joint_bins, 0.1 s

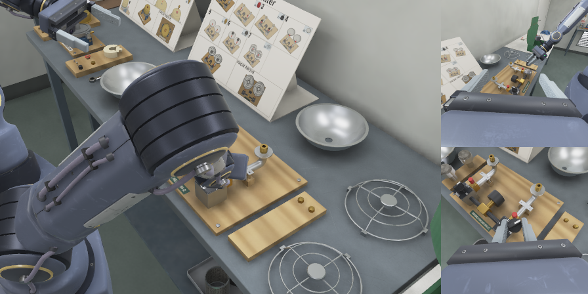R joints 30 30 31 129 -7 -5 130, 451 -118 105, 49 48 -72, 71 -71 1, 30. L joints 33 1 -9 123 59 78 42, 367 237 296, 48 -84 -26, -87 -48 -7, 110. Torso joints 568. Base. Camera 39 -691 765, 44 62 -65, 81 -58 -1

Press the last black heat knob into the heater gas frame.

137 133 139 124 122 140 121 0 128 128 128 128 128 128 128 255 128 128 128 128
